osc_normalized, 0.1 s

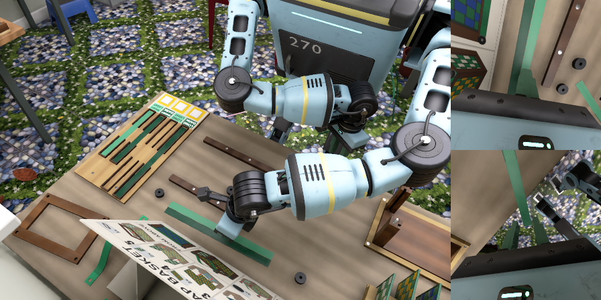R 219 143 28, 0 0 -100, -56 -83 0, 29. L 587 -3 30, 2 -26 -96, -100 -7 0, 0. Base. Camera 881 183 758, -53 -34 -78, -54 84 0

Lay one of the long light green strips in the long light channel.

[0.001, -0.002, -0.027, 0.000, 0.000, 0.000, 0.47, 0.000, 0.000, 0.000, 0.000, 0.000, 0.000, 0.99, 0.000, 0.000, 0.000]
